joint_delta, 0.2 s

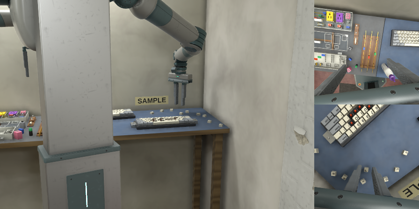R joints 21 62 -29 60 70 -73 -132, 474 -725 872, 0 1 -100, 90 44 0, 33. L joints 77 14 -87 96 77 -91 81, 568 -18 1073, 0 0 -100, 0 -100 0, 128. Torso joints 917. Base. Camera -1197 267 1334, 87 -44 -24, -45 -89 0

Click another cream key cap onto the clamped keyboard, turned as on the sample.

R546459489397478519442500 L500501500502500500501500 B500500500
